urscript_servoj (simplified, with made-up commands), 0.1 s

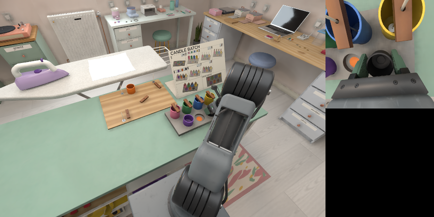R joints 56 37 105 48 32 82, 400 -373 42, 46 2 -89, 4 -100 0, 56. Torso joints 461. Base. Head -26 48. Camera 11 132 687, 60 -29 -74, -44 -90 0
servoj([0.9779, 0.6528, 1.8259, 0.8346, 0.5594, 1.4307])
rq_move(103)
set_torso([0.461])
set_base([0.000, 0.000, 0.0000])
set_head([-0.4546, 0.8380])

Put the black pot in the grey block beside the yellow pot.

servoj([0.9779, 0.6541, 1.8257, 0.8347, 0.5595, 1.4305])
rq_move(75)
